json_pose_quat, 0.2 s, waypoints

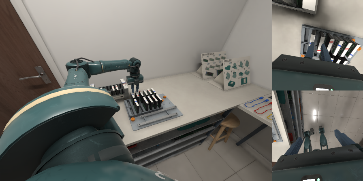R 398 -124 313, 0 0 -100, 0 -100 0, 110. L 399 522 135, 0 0 -100, 95 -30 0, 23. Base. Head 54 36. Camera 81 71 537, 48 65 -59, 81 -59 0
{"right": {"position": [0.398, -0.124, 0.313], "rotation": [0.000, 1.000, 0.000, 0.000], "gripper": 0.110}, "left": {"position": [0.399, 0.522, 0.135], "rotation": [0.002, 0.807, 0.591, -0.001], "gripper": 0.023}, "base": [0.000, 0.000, 0.000], "head": [0.942, 0.628]}

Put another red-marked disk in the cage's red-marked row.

{"left": {"position": [0.410, 0.512, 0.131], "rotation": [0.004, 0.806, 0.591, 0.000]}, "head": [0.939, 0.628]}
